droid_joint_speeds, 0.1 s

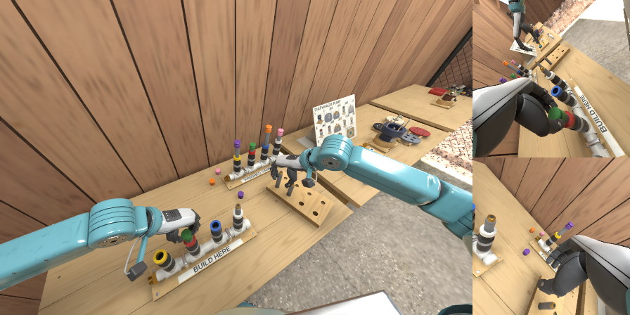R joints 43 60 -47 120 54 -64 23, 450 -237 254, 0 0 -100, 88 47 0, 36, tips 15 21 124, 22 72 125, 4 72 125. L joints 50 50 -71 133 47 -63 19, 334 98 216, 1 4 -100, -50 87 3, 23, tips 16 -25 124, 21 -63 125, 4 -63 125. Torso joints 399. Base. Camera 122 -14 701, 72 -13 -68, -17 -98 0

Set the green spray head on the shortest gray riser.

[0.00, 0.00, 0.00, 0.00, 0.00, 0.00, 0.00, 0.62, 0.000, 0.000, 0.000, 0.000, 0.000, 0.000, 0.000, 0.000, 0.000, 0.01, 0.00, -0.01, -0.01, 0.04, 0.02, -0.06, 0.92, -0.005, 0.027, 0.006, 0.002, -0.016, 0.004, -0.001, -0.010, 0.000, 0.000, 0.000, 0.000, 0.00]
